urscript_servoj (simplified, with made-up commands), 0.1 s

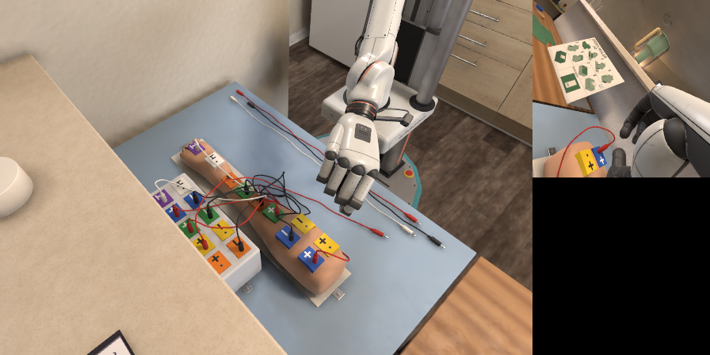R joints -30 -1 118 17 -5 -32, 630 327 212, 54 8 -84, 63 62 47, 8, tips 24 45 154, 25 88 157, 9 62 105, -14 57 94, -30 55 85. Torso joints 361. Base. Camera 1013 553 860, -39 -48 -79, -74 67 -3
servoj([-0.5193, -0.0260, 2.0646, 0.2949, -0.0834, -0.5593])
rq_move(240)
set_thumb([0.024, 0.045, 0.154])
set_index([0.025, 0.088, 0.157])
set_middle([0.009, 0.062, 0.105])
set_ring([-0.014, 0.057, 0.094])
set_little([-0.030, 0.055, 0.085])
set_torso([0.361])
set_base([0.000, 0.000, 0.0000])

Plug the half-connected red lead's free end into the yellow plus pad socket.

servoj([-0.5318, -0.0441, 2.0798, 0.2250, -0.0361, -0.4485])
rq_move(239)
set_thumb([0.024, 0.046, 0.154])
set_index([0.025, 0.087, 0.156])
set_base([0.000, 0.000, -0.0002])
